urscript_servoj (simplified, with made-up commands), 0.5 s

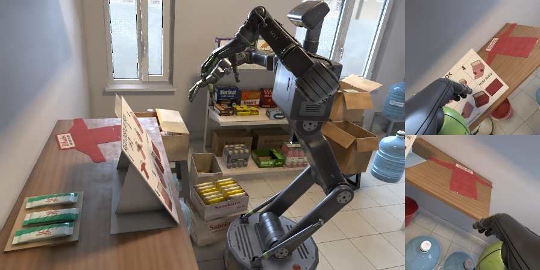R joints 81 75 -88 132 52 -56 63, 433 -234 126, 7 15 -99, 99 12 9, 96, tips 15 -12 123, 21 106 124, 4 106 125, -13 107 122, -28 104 102. L joints 117 60 -75 119 88 -98 59, 414 231 360, 0 0 -100, -100 0 0, 96, tips 15 12 123, 21 -106 124, 4 -106 125, -13 -107 122, -28 -104 102. Torso joints 442. Base. Camera 560 1215 597, -9 -90 -42, -100 7 7
right: servoj([1.4221, 1.3174, -1.5381, 2.3005, 0.9047, -0.9774, 1.0986])
right: rq_move(0)
right: set_thumb([0.015, -0.012, 0.123])
right: set_index([0.021, 0.106, 0.124])
right: set_middle([0.004, 0.106, 0.125])
right: set_ring([-0.013, 0.107, 0.122])
right: set_little([-0.028, 0.104, 0.102])
left: servoj([2.0361, 1.0414, -1.3127, 2.0765, 1.5393, -1.7030, 1.0238])
left: rq_move(0)
left: set_thumb([0.015, 0.012, 0.123])
left: set_index([0.021, -0.106, 0.124])
left: set_middle([0.004, -0.106, 0.125])
left: set_ring([-0.013, -0.107, 0.122])
left: set_little([-0.028, -0.104, 0.102])
set_torso([0.442])
set_base([0.000, 0.000, 0.0000])

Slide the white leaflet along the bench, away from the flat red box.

right: servoj([1.4226, 1.3224, -1.5375, 2.3078, 0.9030, -0.9784, 1.1009])
left: servoj([2.0395, 1.0438, -1.3102, 2.0824, 1.5432, -1.7059, 1.0276])
set_base([0.122, 0.060, 0.0824])
